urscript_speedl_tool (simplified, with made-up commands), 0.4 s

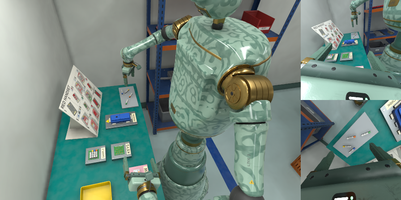R -133 788 1081, 0 100 1, -31 1 -95, 110. L -33 706 401, -23 16 96, 92 36 16, 110. Base. Camera 1748, 1 67 74, 100 -2 0

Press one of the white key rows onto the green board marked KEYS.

right: speedl(in_tool([0.001, 0.002, 0.087, 0.00, 0.00, 0.00]), a=5)
right: rq_move(0)
left: speedl(in_tool([-0.080, 0.030, 0.014, 0.00, 0.00, 0.00]), a=5)
left: rq_move(0)
set_base([0.000, 0.000, 0.000])
